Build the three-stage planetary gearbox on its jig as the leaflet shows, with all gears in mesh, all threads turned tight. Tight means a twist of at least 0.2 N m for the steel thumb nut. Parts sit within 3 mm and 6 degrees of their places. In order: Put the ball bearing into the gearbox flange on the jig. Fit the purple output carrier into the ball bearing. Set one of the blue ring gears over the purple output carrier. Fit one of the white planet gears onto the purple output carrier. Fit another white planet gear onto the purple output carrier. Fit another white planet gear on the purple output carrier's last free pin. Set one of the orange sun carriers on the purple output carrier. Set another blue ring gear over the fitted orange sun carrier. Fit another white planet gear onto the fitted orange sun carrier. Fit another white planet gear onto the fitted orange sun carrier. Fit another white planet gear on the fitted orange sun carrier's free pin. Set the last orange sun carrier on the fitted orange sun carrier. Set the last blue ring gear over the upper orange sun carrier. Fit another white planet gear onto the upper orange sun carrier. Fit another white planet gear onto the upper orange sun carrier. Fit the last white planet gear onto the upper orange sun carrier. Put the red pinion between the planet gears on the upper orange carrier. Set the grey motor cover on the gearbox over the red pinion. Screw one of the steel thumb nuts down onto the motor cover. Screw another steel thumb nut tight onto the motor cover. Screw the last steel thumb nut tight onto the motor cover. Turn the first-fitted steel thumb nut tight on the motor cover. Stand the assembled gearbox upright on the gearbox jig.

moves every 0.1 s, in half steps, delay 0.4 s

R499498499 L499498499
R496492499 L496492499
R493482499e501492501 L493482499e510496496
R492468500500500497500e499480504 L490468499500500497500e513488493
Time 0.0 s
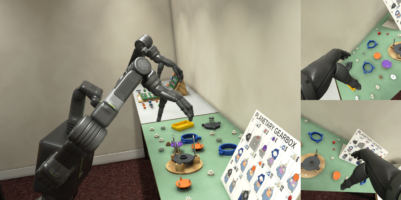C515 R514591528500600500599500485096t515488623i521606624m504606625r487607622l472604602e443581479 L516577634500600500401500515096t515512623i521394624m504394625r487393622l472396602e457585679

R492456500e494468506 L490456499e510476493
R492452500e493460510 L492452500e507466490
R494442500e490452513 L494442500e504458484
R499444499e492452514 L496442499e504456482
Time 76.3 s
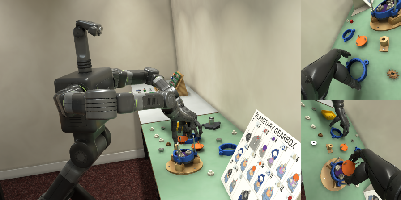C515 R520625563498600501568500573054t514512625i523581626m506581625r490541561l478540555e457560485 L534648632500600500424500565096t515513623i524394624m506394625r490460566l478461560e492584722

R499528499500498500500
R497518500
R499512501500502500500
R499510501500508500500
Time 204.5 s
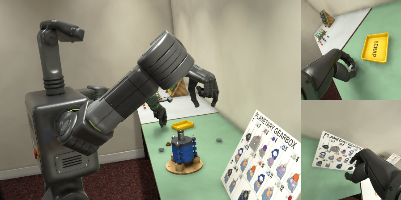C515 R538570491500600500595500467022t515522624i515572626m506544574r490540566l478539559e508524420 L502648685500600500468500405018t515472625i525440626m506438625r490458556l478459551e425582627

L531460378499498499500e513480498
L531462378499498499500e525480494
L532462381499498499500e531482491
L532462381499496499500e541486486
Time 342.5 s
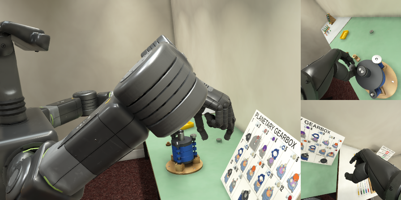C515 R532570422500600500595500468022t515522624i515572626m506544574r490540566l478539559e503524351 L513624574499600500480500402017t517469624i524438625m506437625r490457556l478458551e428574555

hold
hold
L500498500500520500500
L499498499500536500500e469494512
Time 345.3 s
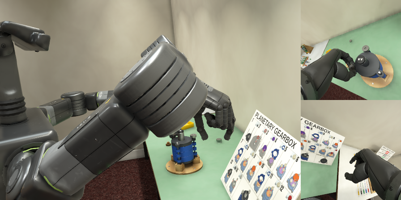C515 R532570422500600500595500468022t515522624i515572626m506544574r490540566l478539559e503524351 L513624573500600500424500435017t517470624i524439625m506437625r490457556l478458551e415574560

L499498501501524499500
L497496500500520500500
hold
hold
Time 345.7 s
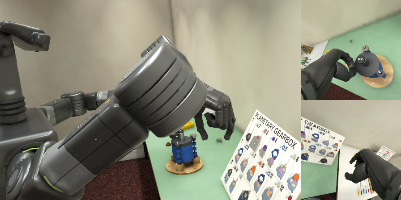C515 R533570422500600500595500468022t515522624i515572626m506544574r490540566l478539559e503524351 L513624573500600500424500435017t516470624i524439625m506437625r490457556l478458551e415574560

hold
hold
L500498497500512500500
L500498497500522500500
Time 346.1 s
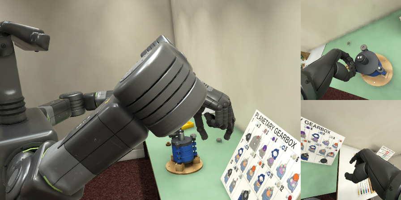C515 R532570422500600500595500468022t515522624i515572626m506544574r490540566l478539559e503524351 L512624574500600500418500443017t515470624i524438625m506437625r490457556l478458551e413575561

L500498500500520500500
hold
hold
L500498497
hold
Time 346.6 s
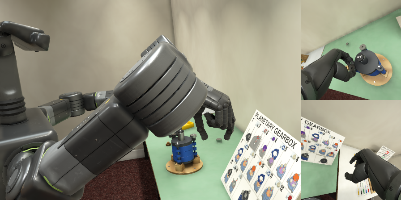C515 R532570422500600500595500468022t515522624i515572626m506544574r490540566l478539559e503524351 L512624573500600500414500449017t515470624i524438625m506437625r490457556l478458551e412575561

L500498497500508500500
L500498497499518499500e493494502
L500498497499522499500
hold
hold
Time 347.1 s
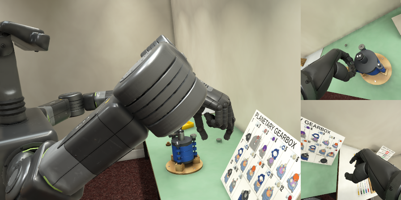C515 R532570422500600500595500468022t515522624i515572626m506544574r490540566l478539559e503524351 L512624574500600500412500452017t515470624i524438625m506437625r490457556l478458551e412575561

hold
L500496497500514500500
L500496497500524500500
L501498499501520499500
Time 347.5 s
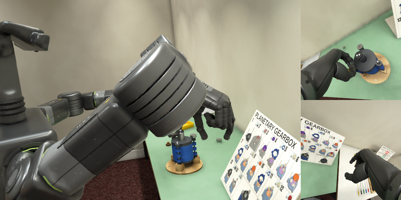C515 R532570422500600500595500468022t515522624i515572626m506544574r490540566l478539559e503524351 L512624574500600500408500461017t515470624i524438625m506437625r490457556l478458551e411574561

hold
L501498496
Lt501475491
hold
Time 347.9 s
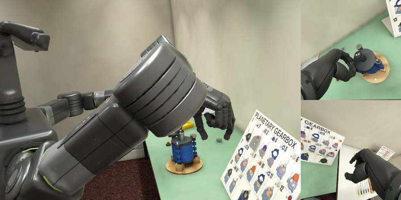C515 R532570422500600500595500468022t515522624i515572626m506544574r490540566l478539559e503524351 L512624574500600500405500468017t515470624i524438625m506437625r490457556l478458551e411574561

Lt500487497i499505499m500506498
Lt500499500i500500501m500500501
Lt500501500i500499500m500499500
Li500498500m500498500
Lt500501499i500497499m500497499
Li500497500m500497500
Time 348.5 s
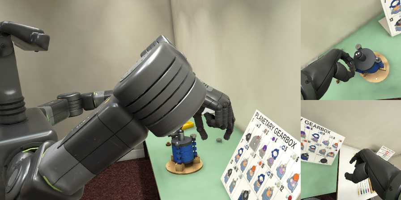C515 R532570422500600500595500468022t515522624i515572626m506544574r490540566l478539559e503524351 L512624574500600500404501471017t510470624i524438625m506438625r490457556l478458551e411575561

Lt502505500i500494500m500493500r500502504l500501503
Lt504505500r500501503
Lt504504500i500496500r500502507l501502506
Lt503501500r500500504
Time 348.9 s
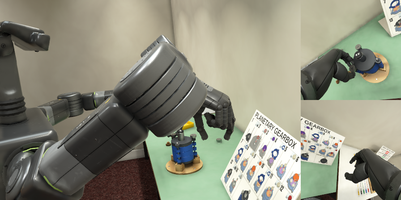C515 R532570422500600500595500468022t515522624i515572626m506544574r490540566l478539559e503524351 L513624574500600500404501472023t510474624i524436625m506436625r490457556l478458551e411575561

Lt501499500i500499500r500500504l500500503
Lr500500502l500500502
Lr500500502l500500502
L499496499l501501502
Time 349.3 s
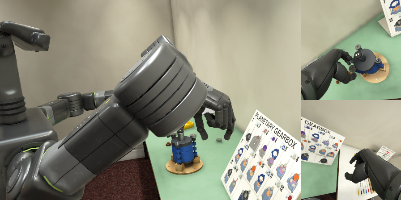C515 R532570422500600500595500468022t515522624i515572626m506544574r490540566l478539559e503524351 L513624573500600500404500472034t514478624i524430625m506429625r490458560l478460554e411575561

Lr500501501
Lr500501501
hold
Lr500501501
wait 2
L499498499500496500500
L499498499500490500500t501496500i499501500m500502500r500500499
L500498497500476500500t500499500i500501500r500499500
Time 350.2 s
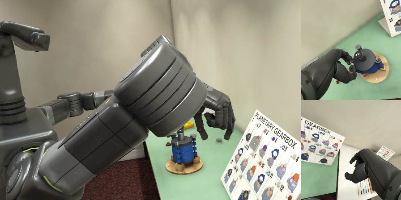C515 R532570422500600500595500468022t515522624i515572626m506544574r490540566l478539559e503524351 L513624573500600500404500472033t515478624i524429625m506429625r490460566l479461559e411575561

L500498497500458500500t500499500m500501500
L499498499499436501500t500495499i500503500m500503499r500500499l500500499
L499496499500416500500t500501500i500499500m500501500r499500500l500499500
L499496499501408501500t500497500i500501500m500502500r500500499e549490486
L500496497501406501500t501493499i500503499m500503499r500500497l500500498
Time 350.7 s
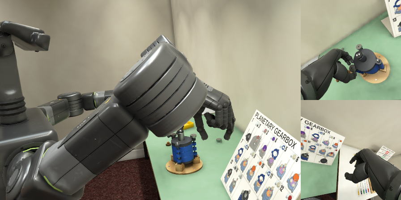C515 R532570422500600500595500468022t515522624i515572626m506544574r490540566l478539559e503524351 L513624574500600500407500464030t515475624i523430625m506430625r490460566l479461559e411575561

L500496500501406501500t501490498i499505499m500505498l501500497
L500496500500406500500t501491498r500500497
L500496500500414500500t500503501i500498501m500497501r500500502l500500502
L499496499501426501500r500500502l500500502e566496463
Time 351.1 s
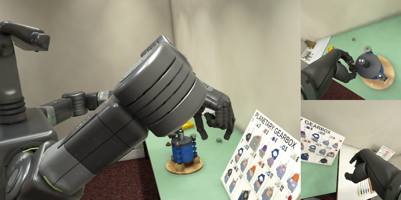C515 R532570422500600500595500468022t515522624i515572626m506544574r490540566l478539559e503524351 L513624574500600500437500422028t515475624i524431625m506432625r490460565l479460559e417574559

L499498499501456501500t502504501m500497502
L497498500500482500500m500499501r500500502l500500501
L496498499t501500500
Lt500499500
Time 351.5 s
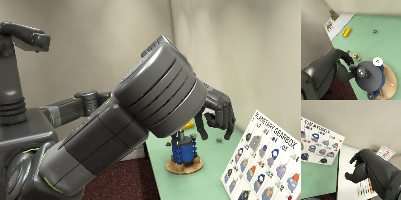C515 R532570422500600500595500468022t515522624i515572626m506544574r490540566l478539559e503525351 L513624574500600500495500400022t513471624i523435624m506434624r490460563l479461557e432574553

hold
hold
hold
hold
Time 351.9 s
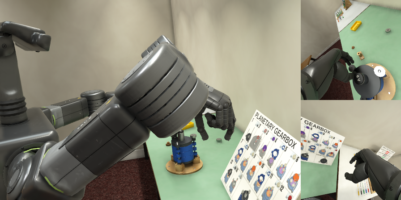C515 R533570422500600500595500468022t515522624i515572626m506544574r490540566l478539559e503524351 L513624574500600500515500401028t515475624i523432625m506432626r490460566l479461559e437573550

hold
Lt500497500i500503500m500504500
L497498500t500495500i500505500m500506500
Lt500495500i500505500m500506500
L499498501t499500500i500505500m500502500
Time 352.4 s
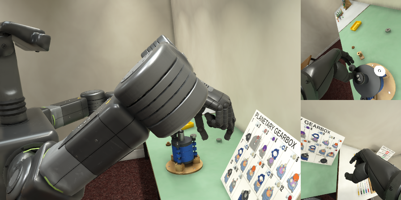C515 R533570422500600500595500468022t515522624i515572626m506544574r490540566l478539559e503524351 L513624574500600500515500401027t515474624i523432625m506432626r490460566l479461559e437573550

Lt500491498i500503499m500505498r500500499
Lt502476492i499509497m499511495r500500497l500500498
Lt504463484i498514494m499517492l501500497
Lr500500497
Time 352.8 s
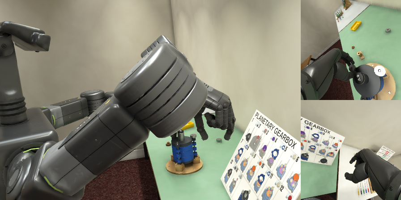C515 R532570422500600500595500468022t515522624i515572626m506544574r490540566l478539559e503524351 L513624574500600500515500401021t515472625i524436625m506436626r490460566l479461559e437573550

Lt504466485i497514495m499518492r500500497l501499497
Lt504467486r500500497
Lt504469487i498513495m499517492r500500497l500500498
Lt504471488i498512496m500516493r500500497l500500498
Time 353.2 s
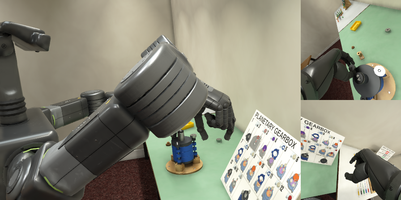C515 R533570422500600500595500468022t515522624i515572626m506544574r490540566l478539559e503524351 L513624574500600500515500401017t515470624i524439625m506437626r490460563l479461557e437573550

Lt504473490i498510497m500514494l500500498
Lt503475491i498509497m500513494r500499498l500499498
Lt503476492m500513495r500499498l500499498
Lt503478492i499509497m500512495
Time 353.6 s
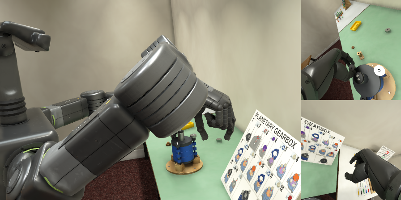C515 R533570422500600500595500468022t515522624i515572626m506544574r490540566l478539559e503524351 L513624574500600500515500401017t515470624i524439625m505437625r490460560l479460554e437573550

Li499508497r499499499l500499499
Lt502481494i499506498m500510496l500499499
Lt502478492i498508497m500512495r499499499
Lt503476491i498509497r500498499
L497498500500506500500t503475491m500513494
L497498500500520500500t503474490
L497496500500530500500t503473490i498510497m500514494
L499496499500534500500t501480494i499507498m500510496
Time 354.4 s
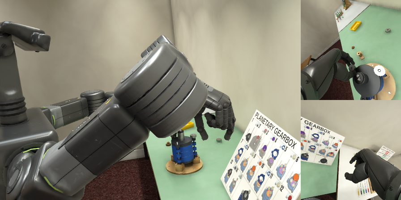C515 R533570422500600500595500468022t515522624i515572626m506544574r490540566l478539559e503524351 L513624574500600500515500401018t515470624i524439625m506437626r490458556l478458551e437573550

L499498499500528500500t500478492i499509497m500511495
Lt499476491i498510496m499512495
Lt498474490i498511496
Lt497474490
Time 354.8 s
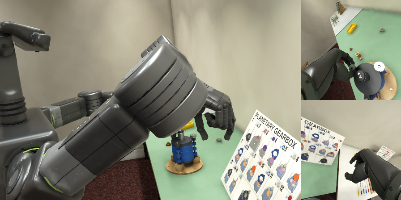C515 R533570422500600500595500468022t515522624i515572626m506544574r490540566l478539559e503524351 L512624574500600500504500400017t517470624i524438625m506437625r490457556l478458551e434573552

L500496500t497472489i498512496m500513495
L500496500500502500500t497471489i498513496m500513494
L500496500500512500500
L499496499501522499500t496472489
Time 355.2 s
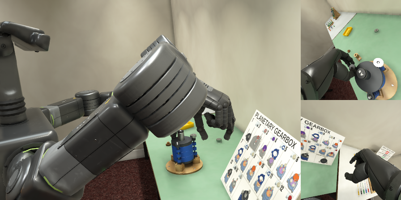C515 R532570422500600500595500468022t515522624i515572626m506544574r490540566l478539559e503524351 L512624574500600500491500400017t519470624i523438625m505438625r490457556l478458551e431574554

L499498499501518499500t495474490i499512496
Lt494476491i499511496m501512495
Lt493478491m501511495
Lt492478492i499510497m501510496
Lt492479492i499509497
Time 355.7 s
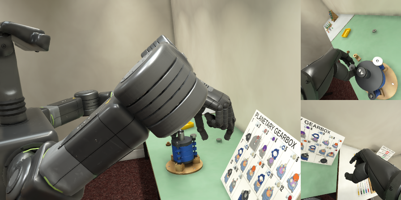C515 R533570422500600500595500468022t515522624i515572626m506544574r490540566l478539559e503524351 L513624574500600500484500401016t519469624i523438625m505438625r490457556l478458551e429574555

L499496499500508500500t492478492
L499498499500520500500
L497498500500520500500t492479492
L496496502500512500500
hold
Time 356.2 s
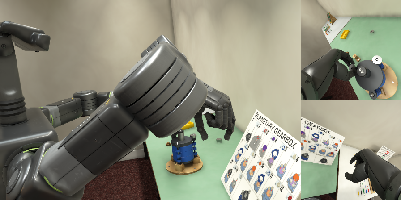C515 R532570422500600500595500468022t515522624i515572626m506544574r490540566l478539559e503524351 L513624574500600500481500402017t519470624i524438625m505438626r490457556l478458551e428574555

L496498502500502500500t492478492m500513495
hold
L496498502500502500500
L496498502500512500500
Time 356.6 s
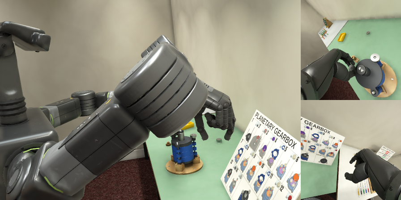C515 R533570422500600500595500468022t515522624i515572626m506544574r490540566l478539559e503524351 L513624573500600500471500404016t518469624i524440624m506437626r490457556l478458551e426574556

L496498502500522500500e482494507
L496498502500518500500t491478492i499506498m501513494
hold
hold
Lt490479492i499504499m499512494
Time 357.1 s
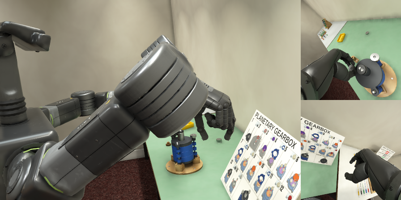C515 R533570422500600500595500468022t515522624i515572626m506544574r490540566l478539559e503524351 L513624573500600501470501405016t518469624i524440624m505437626r490457556l478458551e425574556

Lt492481492i499501500
L494498503500504500500
L494498503500514500500
L494496503500520500500t494480492m500515493
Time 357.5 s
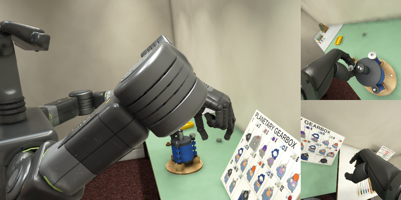C515 R533570422500600500595500468022t515522624i515572626m506544574r490540566l478539559e503524351 L513624573500600501461500408014t516469624i523443624m507436626r490457556l478458551e424573557

L494496503500516500500t494478492i500503499m500517493
Lt494477491
Lt497478492i499506497
Lt496480493i499504498m498516493
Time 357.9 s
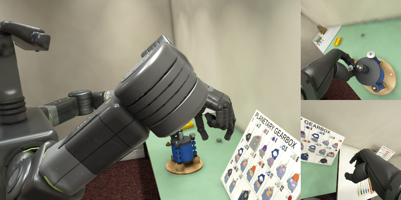C515 R533570421500600500595500468022t515522624i515572626m506544574r490540566l478539559e503524351 L513624573500600500457500410014t515468624i523443624m506435626r490457556l478458551e423573557

Lt496483494i500502499m498515494
Lt498492498i500499501m499508498
Lt500500499i501498501m501500500
Lt500501500i500497501m501499500
Lt499501499i500497500m500498499
